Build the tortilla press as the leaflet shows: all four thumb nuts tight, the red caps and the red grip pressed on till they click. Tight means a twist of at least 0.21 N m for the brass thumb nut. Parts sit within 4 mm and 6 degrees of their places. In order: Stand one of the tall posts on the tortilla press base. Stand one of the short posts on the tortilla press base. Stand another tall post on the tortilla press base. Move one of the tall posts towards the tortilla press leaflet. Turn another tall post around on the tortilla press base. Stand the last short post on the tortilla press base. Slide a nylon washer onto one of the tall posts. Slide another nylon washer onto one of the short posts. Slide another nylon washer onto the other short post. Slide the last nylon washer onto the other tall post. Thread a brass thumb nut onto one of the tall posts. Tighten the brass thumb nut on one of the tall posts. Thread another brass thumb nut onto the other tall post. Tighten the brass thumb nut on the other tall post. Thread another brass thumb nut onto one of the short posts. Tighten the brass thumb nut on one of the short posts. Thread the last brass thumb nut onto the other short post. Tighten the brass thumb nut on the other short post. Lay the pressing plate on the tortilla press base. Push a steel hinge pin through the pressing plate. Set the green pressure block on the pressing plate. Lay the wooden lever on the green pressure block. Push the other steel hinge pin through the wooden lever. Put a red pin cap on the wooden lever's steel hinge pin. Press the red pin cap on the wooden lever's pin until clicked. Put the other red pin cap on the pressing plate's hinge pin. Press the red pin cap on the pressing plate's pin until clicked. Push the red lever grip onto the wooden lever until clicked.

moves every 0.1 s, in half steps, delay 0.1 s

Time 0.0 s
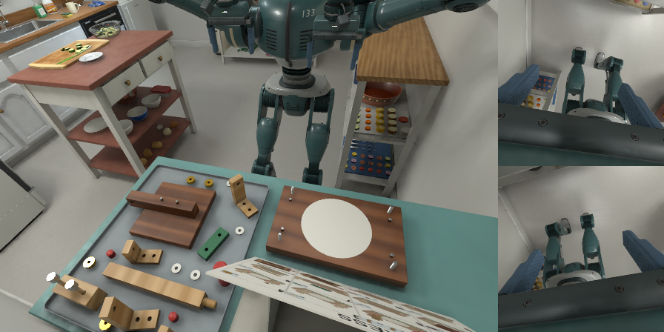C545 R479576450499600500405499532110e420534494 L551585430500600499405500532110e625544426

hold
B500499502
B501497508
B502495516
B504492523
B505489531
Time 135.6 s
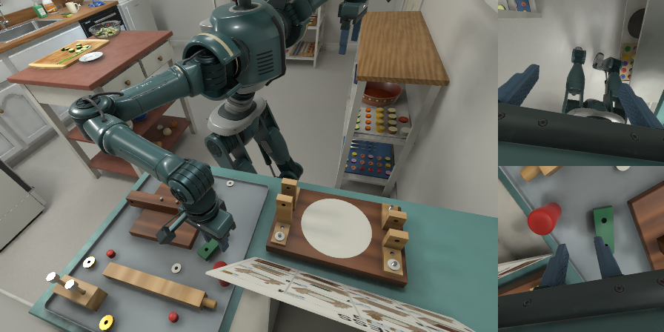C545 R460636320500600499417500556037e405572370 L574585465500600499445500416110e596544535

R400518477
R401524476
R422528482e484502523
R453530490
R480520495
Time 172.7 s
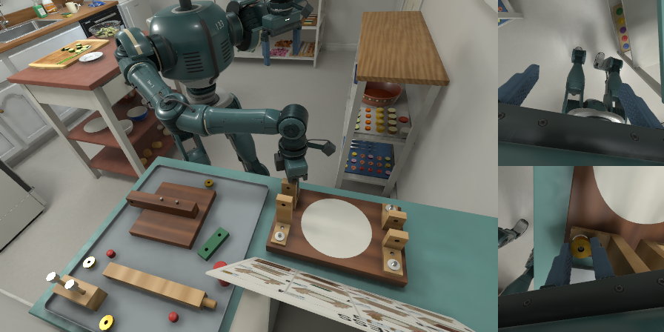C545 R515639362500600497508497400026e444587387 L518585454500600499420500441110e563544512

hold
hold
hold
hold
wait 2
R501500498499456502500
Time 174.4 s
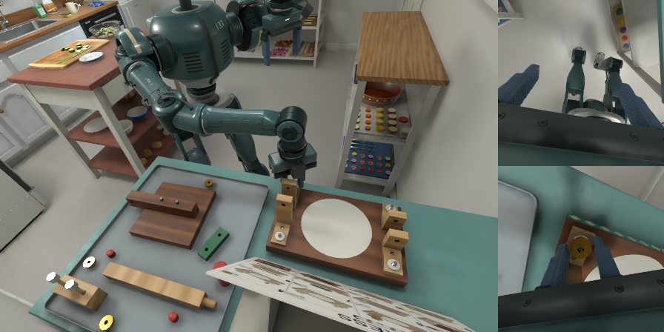C545 R516640362502600501589498546034e444585386 L518585454500600499420500441110e563544512

R500500500498392499500
R500500500498394499500
R500500500498394499500
R500500500497392501500
R500500500497392501500
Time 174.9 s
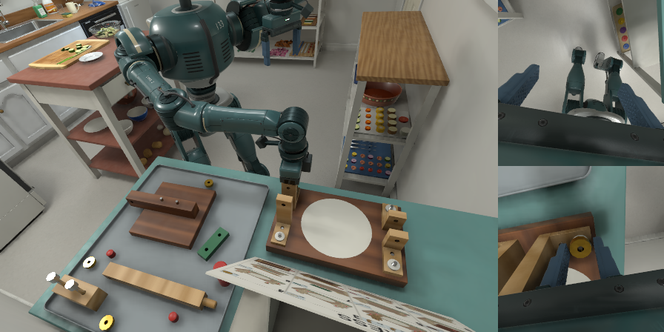C545 R516639362501600502507498600034e445583387 L518585454500600499420500441110e563544512

R499500502500394500500
R500500500500394500500
R498500499498392499500
R498500499498392499500
R498500499498394499500
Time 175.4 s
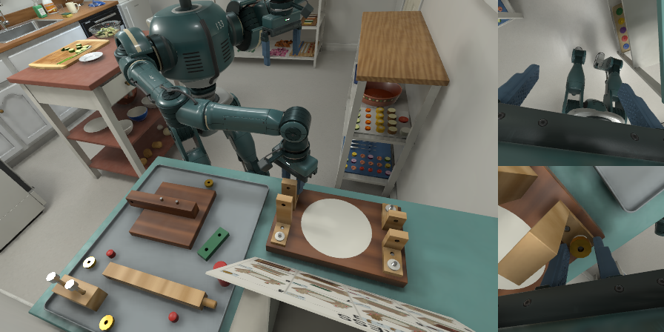C545 R515640362498600502419498559034e446582387 L518585454500600499420500441110e563544512

R500500500497394501500
R500500500497392501500
R500500500500400500500
R500500500500438500500
hold
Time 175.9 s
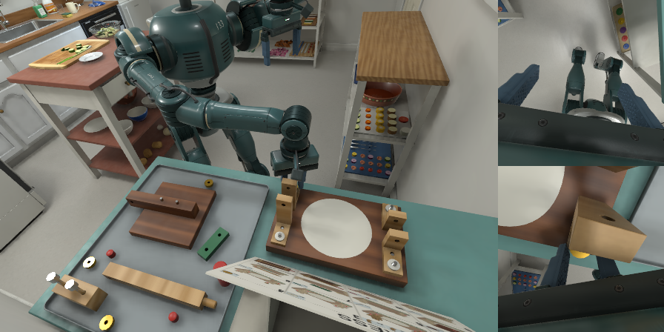C545 R515640362498600500403498475034e446582387 L518585454500600499420500441110e563544512

hold
R500500500500500500486
hold
hold
hold
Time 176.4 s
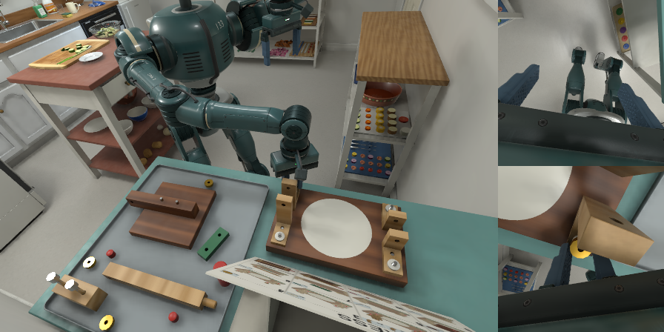C545 R515639362498600500403498474027e446582387 L518585454500600499420500441110e563544512

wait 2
R500500500502546501504
R500500500502590501500
R500502500502606501500
R500502500502606501504
R500502500502606501500
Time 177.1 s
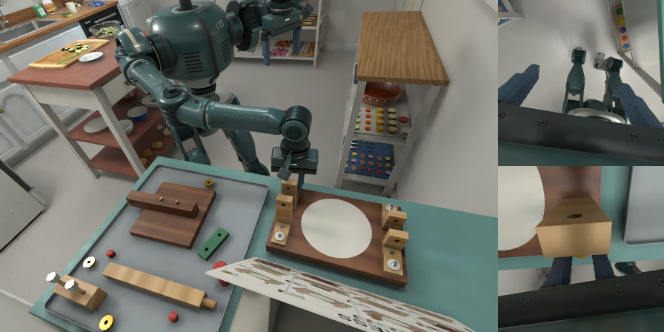C545 R516640362498600501407498537026e446582388 L518585454500600499420500441110e563544512

R500502500502608501500e496512500
R502502501502608501500
R502502501502608501500
R502502501503608499500
R502500501503606499500
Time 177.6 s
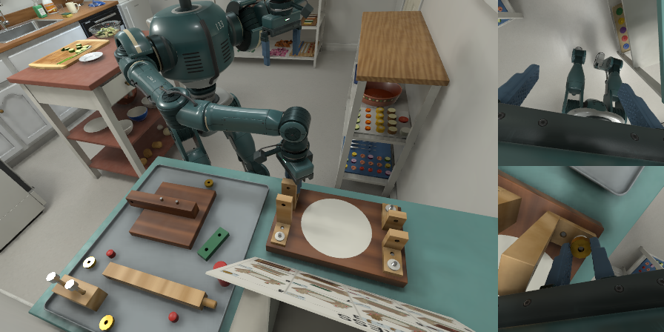C545 R516640362500600502483498599026e445584387 L518585454500600499420500441110e563544512

R502500501503606499500
R502500501503608499500
R502502501503608499500
R502502501504608497500
R502502501504606497500
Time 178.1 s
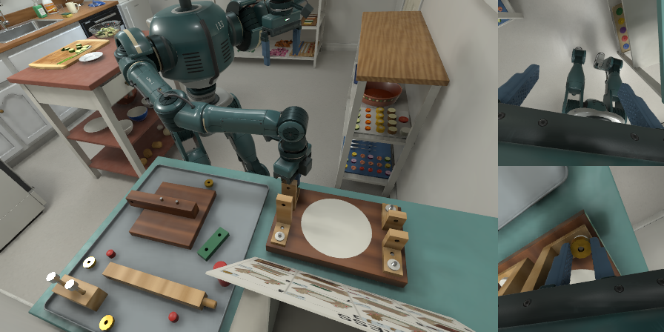C545 R516640362501600500575499566026e444585386 L518585454500600499420500441110e563544512

R502500501503606499500
R502500501503608499500
R502500501503608499500
R503502499503606499500
R503502499501606498500
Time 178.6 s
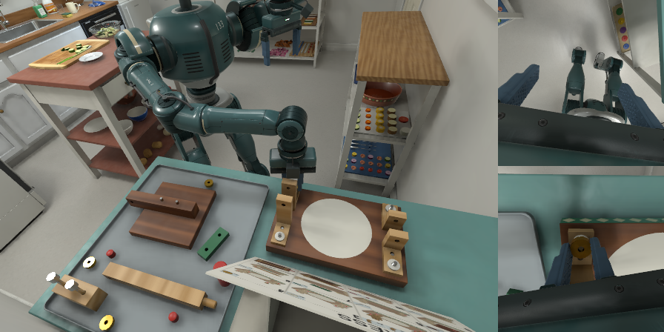C545 R516640362502600499596498471026e444585386 L518585454500600499420500441110e563544512

R503502499501608498500
R501502498501608498500
R500502500501608498500
R500502500501600498510
R501502498501562498508
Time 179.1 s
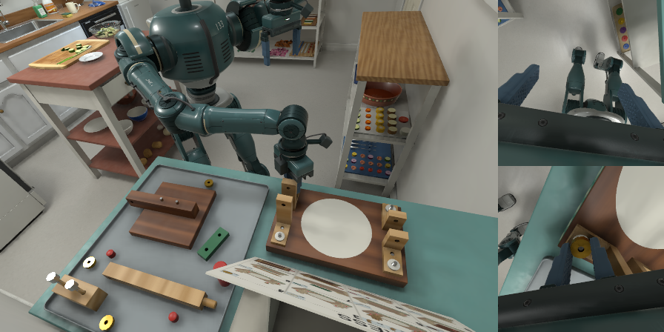C545 R515640362500600497526497404026e444586386 L518585454500600499420500441110e563544512

R501500498500522500500
hold
hold
hold
R500500500500454500500
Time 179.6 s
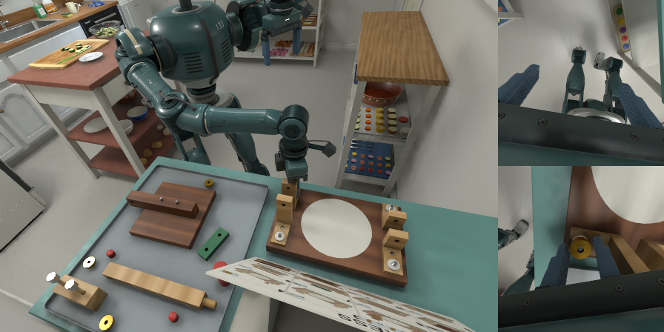C545 R516640362500600497508497400034e444586387 L518585454500600499420500441110e563544512

R500500500500408500500
R500500500500392500500
R502500501498392499500
R502500501498390499500
R500500500498390499500
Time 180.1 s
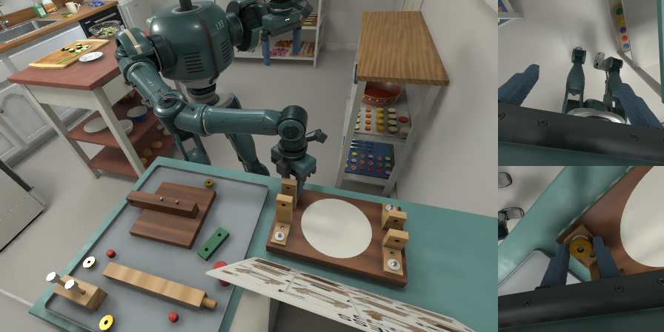C545 R516640362502600498581497441034e443585386 L518585454500600499420500441110e563544512

R501500498498392499500
R500500500498392499500
R502498501497390501500
R500498500497392501500
R501500503500392500500
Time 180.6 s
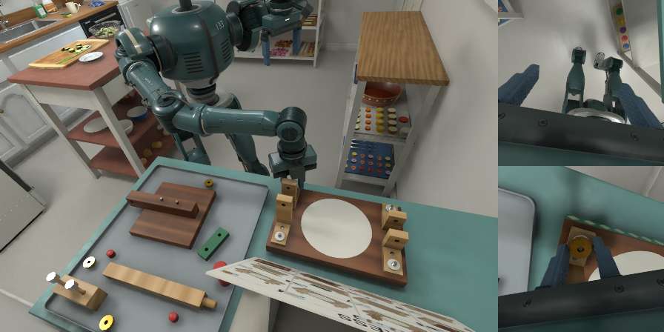C545 R516640362502600500592498539034e444584386 L518585454500600499420500441110e563544512

R500502500500390500500
R500500500498390499500
R500500500498392499500
R500502500498392499500
R500502500498392499500
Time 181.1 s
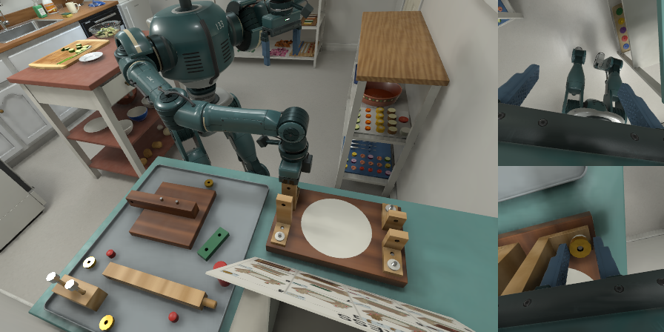C545 R516640362501600502514498599034e445583387 L518585454500600499420500441110e563544512

R499500502498390499500
R499500502499390502500
R498500499499392502500
R500500500498392499500
R498500499498392499500
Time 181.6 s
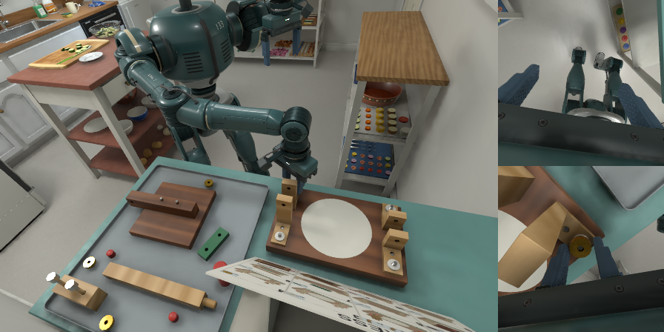C545 R516640362498600502422497562034e446582387 L518585454500600499420500441110e563544512

R498500499500400500500
R498500499500436500500
R500500500
hold
hold
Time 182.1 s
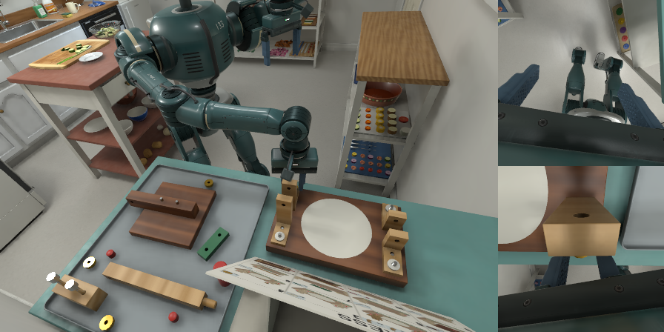C545 R515640362498600501400498508034e446582387 L518585454500600499420500441110e563544512

R500500500500500500486
hold
hold
hold
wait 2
R500500500500546500500
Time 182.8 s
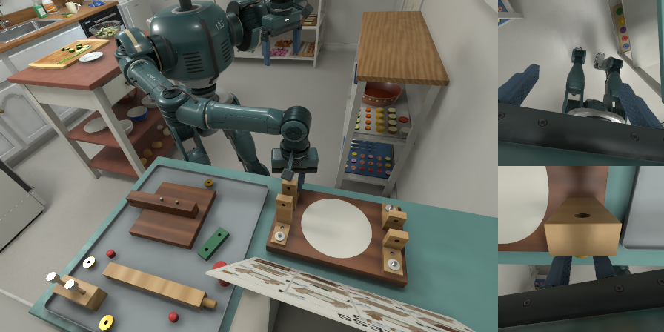C545 R516640362498600501400498508028e446582387 L518585454500600499420500441110e563544512

R500500500502592501500
R500500500502606501500
R500500500502608501500e502512501
R500500500502608501500
R499500502502608501500
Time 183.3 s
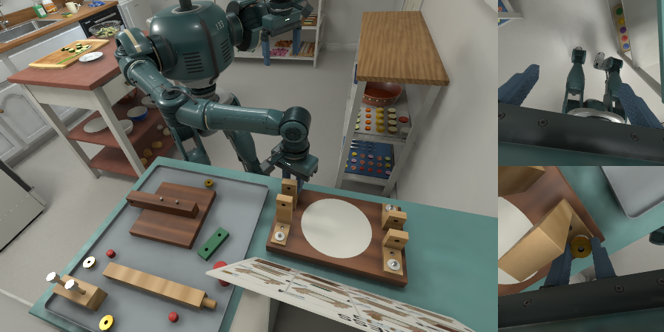C545 R516640362499600502440498580028e446584387 L518585454500600499420500441110e563544512

R501500503503608499500
R501500503503608499500
R501500503504608500500
R502500501504608500500
R502500501503608499500
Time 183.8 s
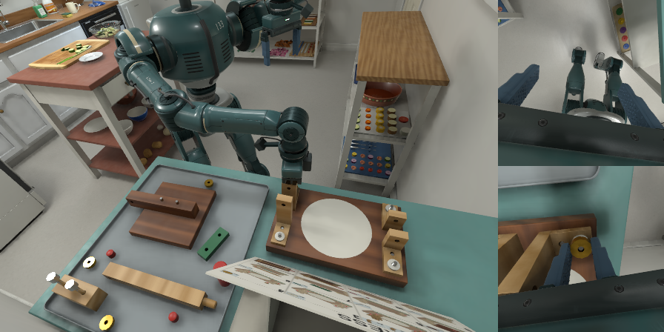C545 R516640362501600501547498588028e444584386 L518585454500600499420500441110e563544512

R502500501503608499500
R502500501503608499500
R502500501503608499500
R502500501503608499500
R502500501501600498510
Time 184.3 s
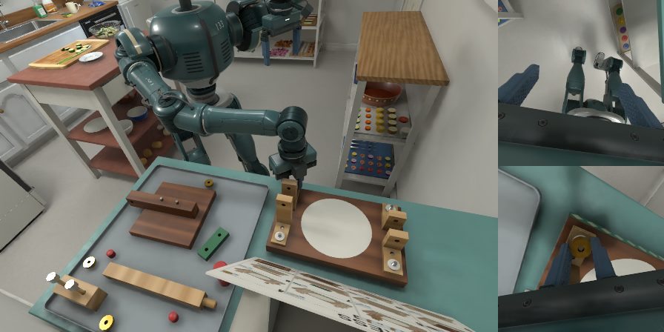C545 R516640362502600500599498516028e444585386 L518585454500600499420500441110e563544512

R502500501501562498507
R502502501501522498500
R501502498
R498500499500492500500
R500498500500460500500
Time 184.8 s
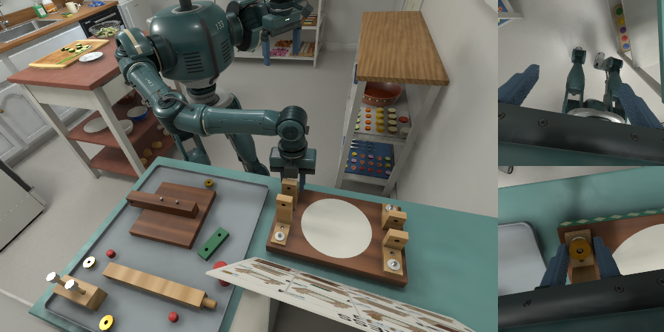C545 R516640362502600499598497480035e443586386 L518585454500600499420500441110e563544512

R500498500500424500500
R500500500498408499500
R500500500498406499500
R500498500498406499500
R500502500499412502500
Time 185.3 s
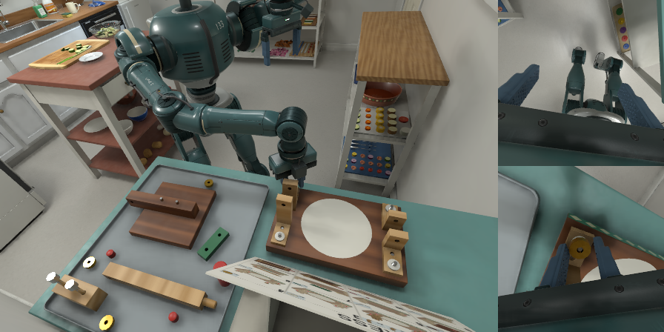C545 R516639362503600501587497550035e444585386 L518585454500600499420500441110e563544512

R500500500499444502500
hold
hold
hold
R500500500501500498485
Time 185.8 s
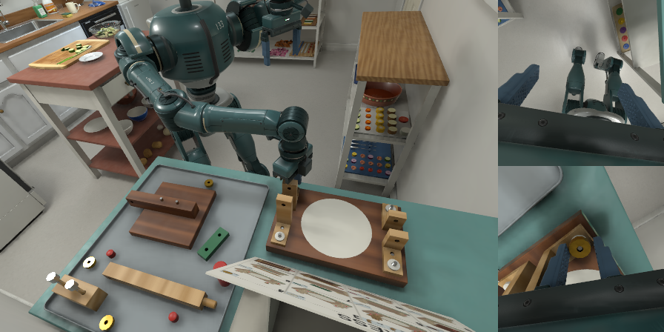C545 R516640362501600502565498576035e444584386 L518585454500600499420500441110e563544512

hold
R500500500500500500500
hold
hold
hold
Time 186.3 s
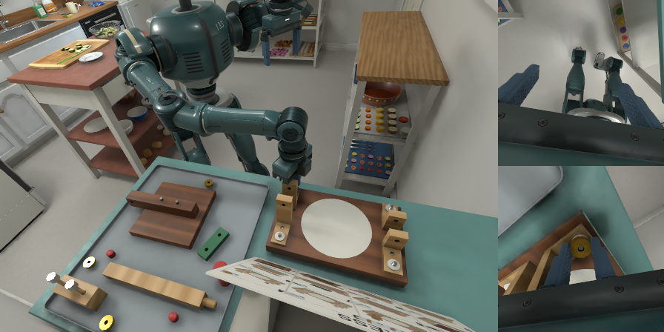C545 R516640362502600502565498576027e444584386 L518585454500600499420500441110e563544512

R502500501500500500510
R502500501500500500507
hold
hold
R500500500500476500500
R500500500500432500500
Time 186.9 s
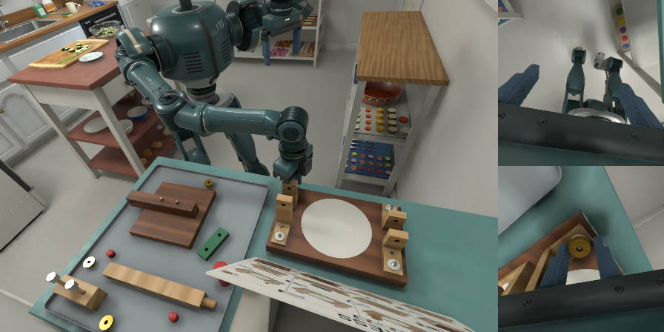C545 R516640362502600502563498577034e444584386 L518585454500600499420500441110e563544512

R502500501498426499500
R500500500498462499500
R499500502500490500500
hold
R500500500
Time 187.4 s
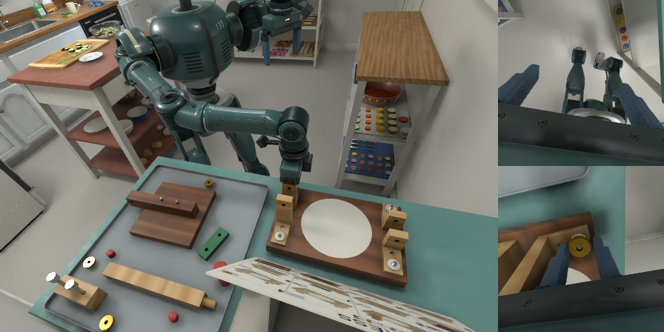C545 R516639362501600502529498596034e445584386 L518585454500600499420500441110e563544512

R500500500500502500486
hold
hold
R501500503
hold
hold
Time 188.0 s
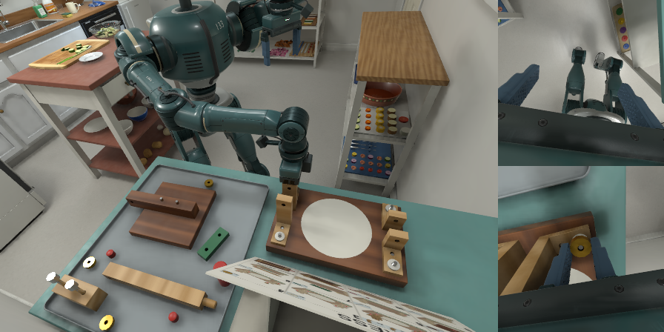C545 R516640362501600502530498595028e445584386 L518585454500600499420500441110e563544512

R501500503502516501500
R501500503502530501510
R501500503500522500507
hold
hold
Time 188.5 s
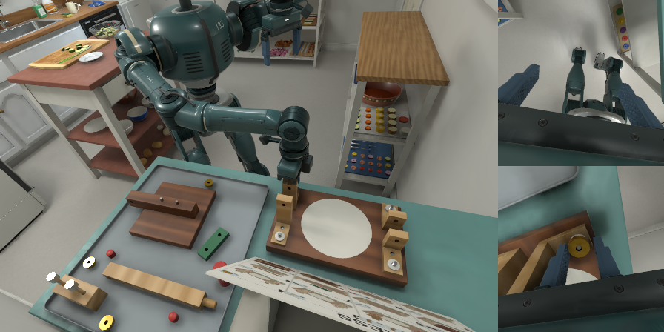C545 R516639362501600501543498590035e445584386 L518585454500600499420500441110e563544512

R501500498501496498500
R500500500500472500500
R500500500500444500500
R500500500500432500500
R500500500500438500500
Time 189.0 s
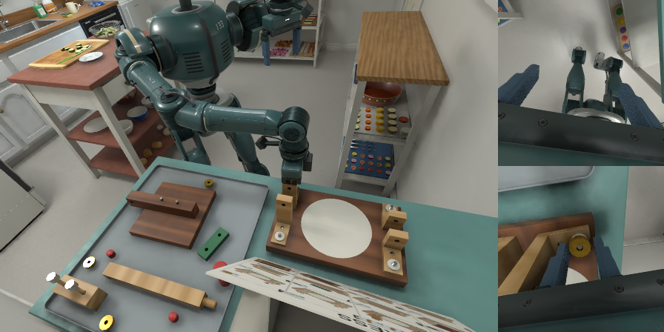C545 R516640362501600503510497599035e445583387 L518585454500600499420500441110e563544512

R499500502500462500500
R500500500500486500500
hold
hold
hold
R500500500498500499486
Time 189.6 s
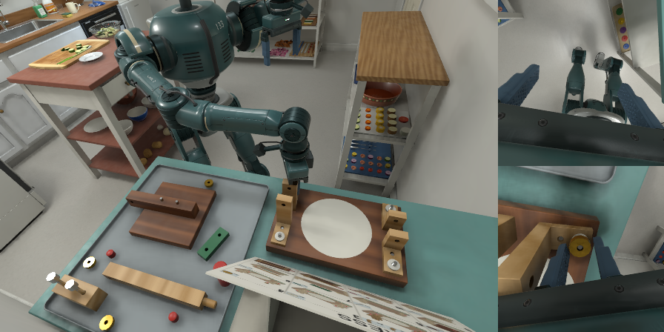C545 R516640362500600503492497600035e446583387 L518585454500600499420500441110e563544512

hold
hold
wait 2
R501500503502500501494
hold
hold
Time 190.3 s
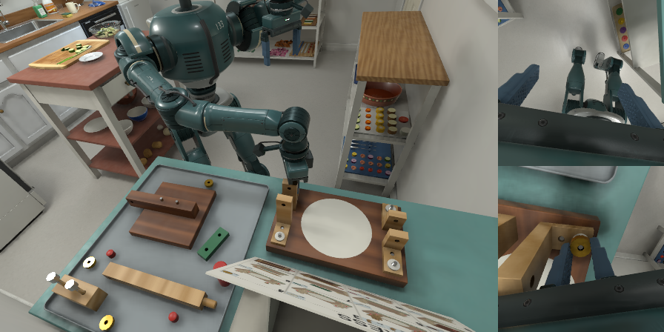C545 R516640362500600502492498600026e445583387 L518585454500600499420500441110e563544512

R501500503502544501500
R502500501502590501500
R502500501503604499500
R501500503503602499500
R501500503503588499500
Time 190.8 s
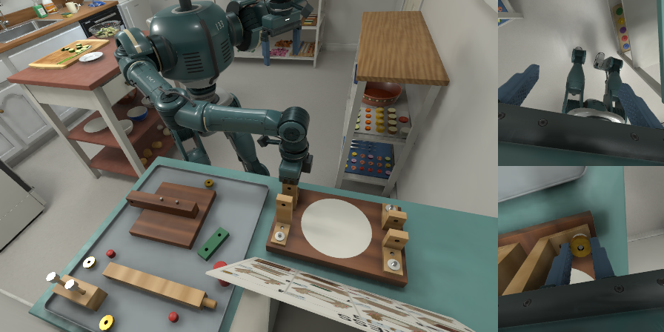C545 R516640362501600501552498586026e444584386 L518585454500600499420500441110e563544512

R501500503503570499500
R501500503503562499500
R503500504503558499500
R503500504503536499500
hold
